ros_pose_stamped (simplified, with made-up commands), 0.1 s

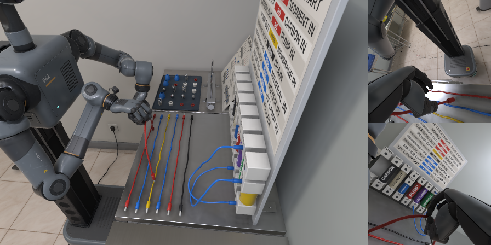R 437 -47 223, 55 -14 -82, 80 -21 57, 0, tips 17 36 108, 24 51 110, 6 45 63, -14 43 56. L 379 102 118, 36 1 -93, 72 63 28, 29, tips 17 -24 123, 26 -70 125, 6 -70 124, -15 -70 121. Base. Camera 664 -667 791, -10 74 -67, 99 11 -3
right_pose: {position: {x: 0.4371, y: -0.0474, z: 0.2225}, orientation: {x: 0.756, y: 0.583, z: 0.182, w: 0.235}}
right_gripper: {position: 0.0000}
right_thumb: {thumb_x: 0.0171, thumb_y: 0.0362, thumb_z: 0.1078}
right_index: {index_x: 0.0243, index_y: 0.0515, index_z: 0.1095}
right_middle: {middle_x: 0.0056, middle_y: 0.0450, middle_z: 0.0634}
right_ring: {ring_x: -0.0135, ring_y: 0.0425, ring_z: 0.0563}
left_pose: {position: {x: 0.3790, y: 0.1015, z: 0.1176}, orientation: {x: 0.420, y: 0.889, z: 0.081, w: 0.165}}
left_gripper: {position: 0.0290}
left_thumb: {thumb_x: 0.0170, thumb_y: -0.0241, thumb_z: 0.1234}
left_index: {index_x: 0.0256, index_y: -0.0696, index_z: 0.1247}
left_middle: {middle_x: 0.0056, middle_y: -0.0696, middle_z: 0.1243}
left_ring: {ring_x: -0.0146, ring_y: -0.0699, ring_z: 0.1206}
base: {forward: 0.0000, left: 0.0000, turn_left: 0.000}

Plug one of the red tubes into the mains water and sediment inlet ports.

right_pose: {position: {x: 0.4321, y: -0.0496, z: 0.2232}, orientation: {x: 0.756, y: 0.584, z: 0.182, w: 0.236}}
right_gripper: {position: 0.0001}
right_thumb: {thumb_x: 0.0195, thumb_y: 0.0490, thumb_z: 0.1009}
right_index: {index_x: 0.0233, index_y: 0.0387, index_z: 0.1005}
right_middle: {middle_x: 0.0056, middle_y: 0.0445, middle_z: 0.0638}
right_ring: {ring_x: -0.0134, ring_y: 0.0424, ring_z: 0.0566}
left_pose: {position: {x: 0.3703, y: 0.0979, z: 0.1184}, orientation: {x: 0.418, y: 0.890, z: 0.082, w: 0.159}}
left_gripper: {position: 0.0289}
left_thumb: {thumb_x: 0.0171, thumb_y: -0.0242, thumb_z: 0.1235}
left_index: {index_x: 0.0255, index_y: -0.0700, index_z: 0.1247}
left_middle: {middle_x: 0.0056, middle_y: -0.0702, middle_z: 0.1248}
left_ring: {ring_x: -0.0151, ring_y: -0.0698, ring_z: 0.1205}
base: {forward: 0.0001, left: 0.0000, turn_left: 0.000}
